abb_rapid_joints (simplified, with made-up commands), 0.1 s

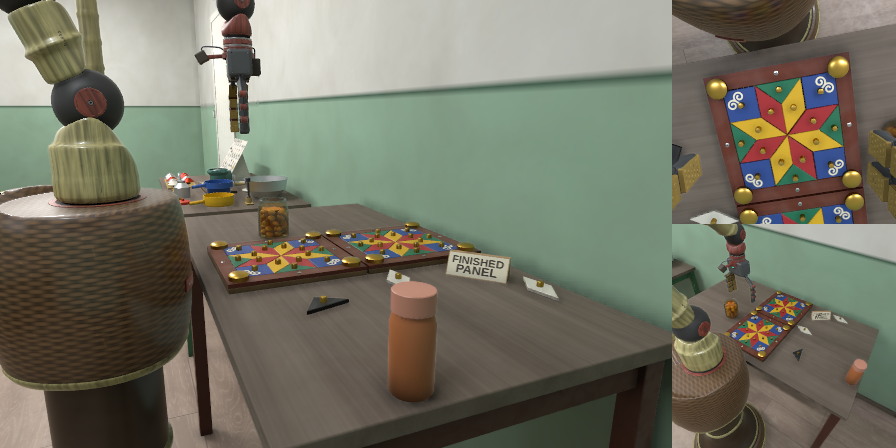R joints -27 -23 23 127 -1 53 16, 311 137 322, 1 -1 -100, -19 98 -1, 132. Torso joints 315. Base. Camera 456 -997 371, 6 97 -23, 100 -6 0
MoveAbsJ [-26.6,-22.9,23.2,126.9,-1.0,52.7,16.2], v10, fine, tool0;
g_MoveTo 131.6;
Set_torso [314.9];
Set_base [0.0,0.0,0.0];

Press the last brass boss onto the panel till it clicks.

MoveAbsJ [-26.8,-22.8,23.1,126.6,-0.4,53.0,16.0], v60, fine, tool0;
Set_base [0.0,-0.1,0.0];
